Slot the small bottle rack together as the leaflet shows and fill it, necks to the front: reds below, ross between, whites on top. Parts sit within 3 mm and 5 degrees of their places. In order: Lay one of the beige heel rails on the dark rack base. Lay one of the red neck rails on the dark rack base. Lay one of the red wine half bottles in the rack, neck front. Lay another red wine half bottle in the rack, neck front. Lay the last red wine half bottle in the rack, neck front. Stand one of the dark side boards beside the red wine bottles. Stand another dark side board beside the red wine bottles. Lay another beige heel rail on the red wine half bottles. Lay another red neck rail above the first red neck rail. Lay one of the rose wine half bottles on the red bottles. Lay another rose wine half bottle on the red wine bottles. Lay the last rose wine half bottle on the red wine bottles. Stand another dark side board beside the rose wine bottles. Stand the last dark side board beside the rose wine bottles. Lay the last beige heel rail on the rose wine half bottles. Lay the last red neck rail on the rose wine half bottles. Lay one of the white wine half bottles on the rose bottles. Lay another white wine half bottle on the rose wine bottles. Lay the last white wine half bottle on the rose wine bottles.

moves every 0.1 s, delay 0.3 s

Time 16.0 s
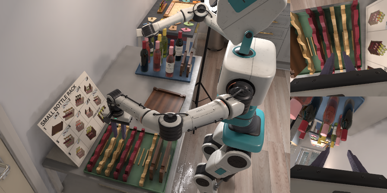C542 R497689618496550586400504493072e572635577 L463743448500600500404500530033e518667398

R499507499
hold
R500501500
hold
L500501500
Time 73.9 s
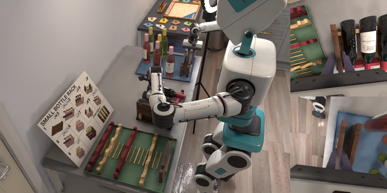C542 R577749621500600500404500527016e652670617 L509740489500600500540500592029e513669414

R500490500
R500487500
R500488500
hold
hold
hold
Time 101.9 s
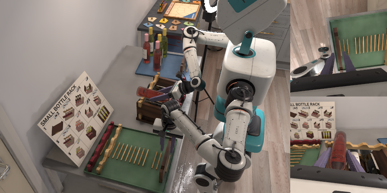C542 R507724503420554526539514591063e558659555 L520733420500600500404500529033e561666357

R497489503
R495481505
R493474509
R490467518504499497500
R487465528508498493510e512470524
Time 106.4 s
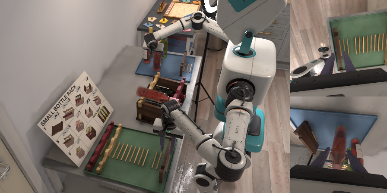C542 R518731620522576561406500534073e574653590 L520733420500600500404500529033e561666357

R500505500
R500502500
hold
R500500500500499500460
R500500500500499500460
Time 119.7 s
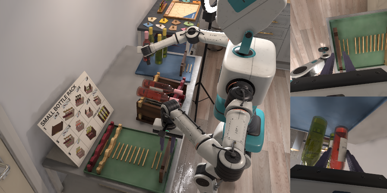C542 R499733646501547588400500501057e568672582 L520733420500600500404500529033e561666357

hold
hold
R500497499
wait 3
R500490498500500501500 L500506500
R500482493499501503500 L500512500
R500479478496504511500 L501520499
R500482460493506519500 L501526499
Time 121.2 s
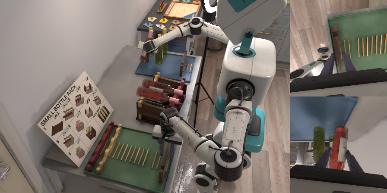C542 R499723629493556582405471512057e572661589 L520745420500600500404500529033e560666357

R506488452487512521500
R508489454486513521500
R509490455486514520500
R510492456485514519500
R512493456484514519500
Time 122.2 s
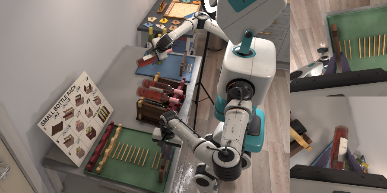C542 R507712579472579555469439573057e579655595 L520749420500600500404500529016e559666358

R516495459481516513500e501495500
R516495459481517512500e500502501 L500496500
R517496460481517511500e497507498 L500492500
R516497462481516510500e498507499 L501488500
R515499464482515508500 L501487500
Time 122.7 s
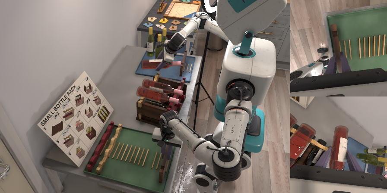C542 R515710557463586536509465593057e580656597 L520748420500600500404500529016e559666358

R511510473486511506500 L500491500
R507519483491507504500
R504519492
R502512497499501500500
R501505499
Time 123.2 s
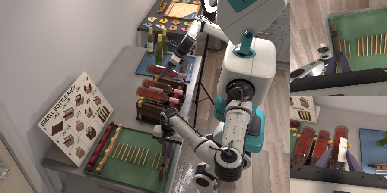C542 R522713540457588520538497593057e578661596 L520744420500600500404500529016e560666357

hold
R500498500500500501500
hold
hold
R500500500
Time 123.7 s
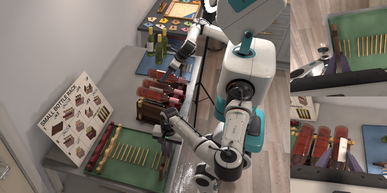C542 R523718538457588519540499592057e578665596 L520744420500600500404500529016e560666357

R500502500
R500505500
R500506500
R501506500
R501506500
R500505500
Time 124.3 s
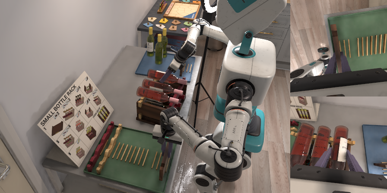C542 R522720538457588519540500592057e578666596 L520744420500600500404500529016e560666357

R500506500500500500510
R500504500500500500505
hold
hold
hold
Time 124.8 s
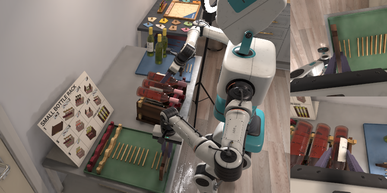C542 R522724539457588519540500592057e578669596 L520744420500600500404500529016e560666357

hold
hold
hold
hold
hold
R501501500
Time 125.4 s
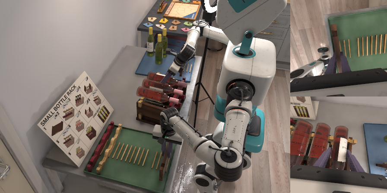C542 R522724539457588519540500592062e578669596 L520744420500600500404500529016e560666357

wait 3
R501495500 L500491501
R502489499 L499482504500498500500
R504481499 L497474517500490500500
R505474500 L493470531500483500500
R509468507499504499500e505479505 L491469538500479500500
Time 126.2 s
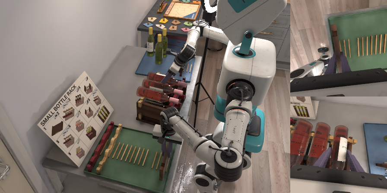C542 R523724539457588519540500592062e578669596 L520742420500600500404500529016e560666357

R515466516497508498471e513470511 L491468541500477500500e459490527
R519479529495514497500e524480520 L492468542500476500500e457486531
R521497541493519497500e532497526 L491468543500475500500
R521508547493521496500 L491470544500474500500
R521510547494521496500 L492472545501474500500
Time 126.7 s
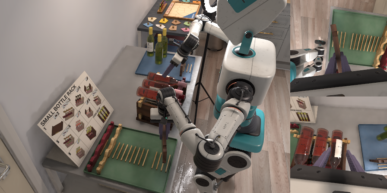C542 R527709541459589520545501589062e581659598 L517726436500600500400500498016e544664367

R521510547495522496500 L493475544501473500500
R521510547495522497500 L493478543501472500500
R521510547496522497500 L494481543500473501500
R521510547497522497500 L495483543500473501500e485481539
R521510547497522497500 L495484541501473501500
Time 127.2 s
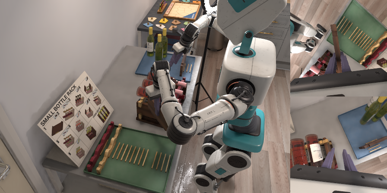C542 R538711563471593521573507568033e601661612 L513712458500600500411500455016e524655388

R521509546498522497500 L495487538501475500500
R521509546499522497500 L496499529501481500500
R521509547499522497500 L497511519501487500500
R521509547500522497500e525500503 L499514509501493500500
R521509546501521497500e521500502 L500511504
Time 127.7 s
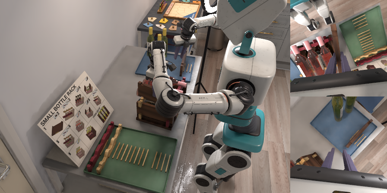C542 R551717592487596523596506527033e621665618 L509701484500600499449500414016e516646410

R520511543501520497500e517501501 L500506501
R517513538501518498500
R512518526501513499500
R507522514501507499500
R503519506501503499500
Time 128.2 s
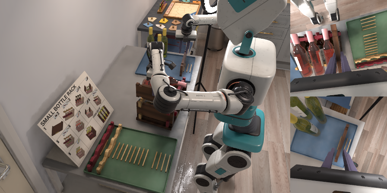C542 R563723617502597524599501486033e633666619 L509707489500600500460500408016e515648415

R500512502
R500506500
hold
hold
hold
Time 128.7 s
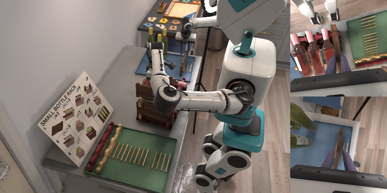C542 R566732625508597524596499473033e636668619 L509707489500600500460500408016e515648414

R500505500 L500502499
R500512500 L501504499
R500520500 L501506500
R499525500 L500507500
R500525500 L500507500
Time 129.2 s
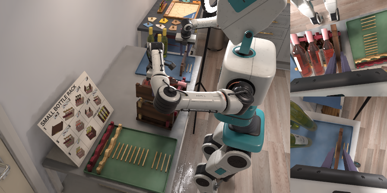C542 R566734625507597525596500473033e636668619 L509708489500600500460500408016e515648414

R500520500 L500506500
R500514500 L500506500
R500509500 L500506500
R500504500 L500507500
L500507500
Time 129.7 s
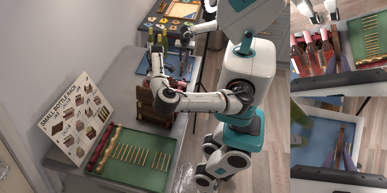C542 R566746625508597525596499473033e635671619 L509712489500600500460500408016e514650414

L500506500
L501506500
L500504500
hold
hold
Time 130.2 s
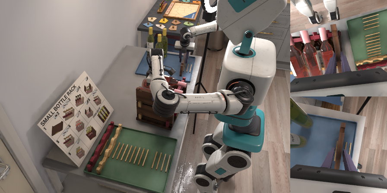C542 R566748625507597525596500473033e635672619 L509715489500600500460500408016e514652414

R500501500500500500467 L500502500500500500513
hold
R500500500
hold
hold
hold
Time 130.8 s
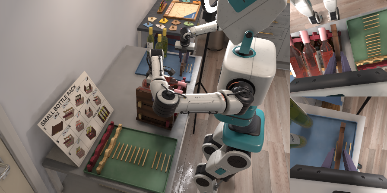C542 R566748625507597525596500473033e635672619 L509716489500600500460500408027e514653414

R500497500
R500494500
R500490500
R500487500
R500488500
hold
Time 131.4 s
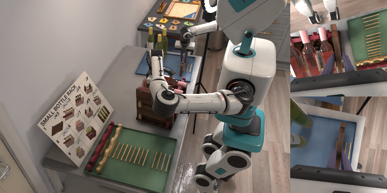C542 R566747625507597525596500473016e635671619 L509716489500600500460500408029e514653414

hold
hold
R500492499 L500494500
R498483496500497500500 L500488500
R493477484498489500500 L500481500
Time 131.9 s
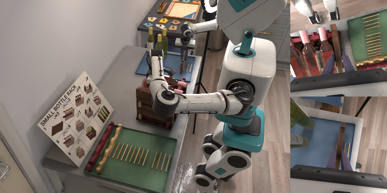C542 R566743625507597525596500473016e636670619 L509716489500600500460500408029e514653414

R489475472497482499500e494492501 L499475498500499500500
R485475464497477499500 L490472488500492500500
R483475460497474500500 L481472477500484500504e507487484
R483475458498474500500 L473478469500479500500e508491479
R483475458498475500500 L470487465500476500500e508497477
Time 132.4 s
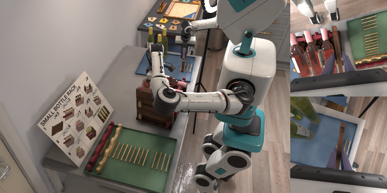C542 R564734618504597523599499488016e634668619 L509708489500600500461500408029e515649414

R482476457498476500500 L468497466500474500500e507501480
R481477457499477501500 L468505470499474500500
R482478457499478501500 L468513475499474500500
R482478456499479501500 L469520479500474500500
R481478456500479501500e467487490 L470526481500474501500
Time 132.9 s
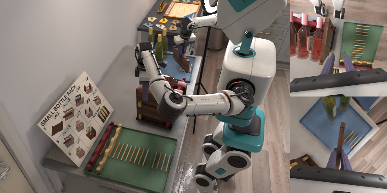C542 R554720596493598519593499536016e624665618 L494699473500600501500501400033e519646403

R481479456501479502500 L470530483500474501500
R481479457501480502500 L471533485500474501500
R482480457501480502500 L471535486500474501500
R482481458501481502500e472479482 L470536487500474501500e495511507
R484485461501483502500e476478482 L471537489500474500500
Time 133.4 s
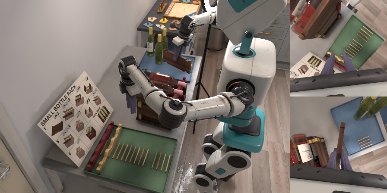C542 R543708571484598515570500571016e605659614 L477711461501600500549500413033e519652399

R488499471501487502500e482492487 L473537490500475501500
R492513482500491501500e489504493 L475536491500477501500
R496516492 L479530494500482501500
R499511498500499500500 L484523496500486501500
R501505500 L489516497500490501500
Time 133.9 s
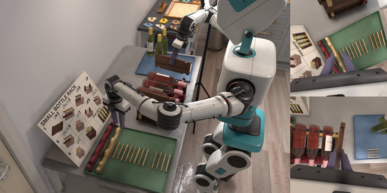C542 R534701550477597511543500590016e590651604 L461731454501600500585499447033e516659404

L493510498500493501500
L496505499
hold
hold
hold
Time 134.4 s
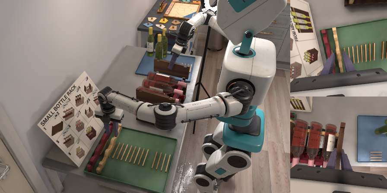C542 R533706548476597511540500592016e589654604 L453742452501600500595500469033e514665409

R499502500 L500505501
R499505500 L501512501
R499506500 L501520501
R500506500 L500524500
R500506500 L500523500
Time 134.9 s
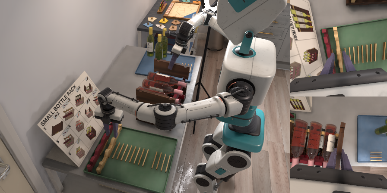C542 R533707548476597511540500592016e589654604 L453744452500600500596500471033e514666409

R500507500 L500519501
R500507500 L500514500
R500507499 L500509500
R500507500 L500504500
R500506500
